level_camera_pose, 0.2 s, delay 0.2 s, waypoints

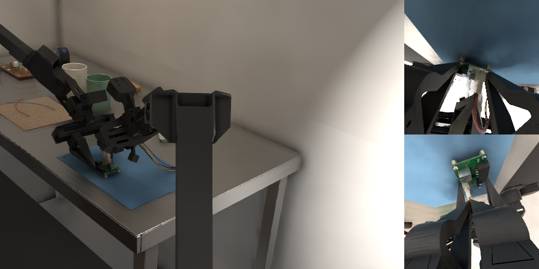R -170 464 927, -59 65 48, -66 -4 -75, 1. L -183 503 924, 53 65 -54, 71 1 71, 39. Camera 520, 4 41 91, 100 -9 0
R458616482441565548434496425001 L454626481553565446571501571039

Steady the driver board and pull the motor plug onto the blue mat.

R457615482441565548434496425020 L454626481553565445572500570034
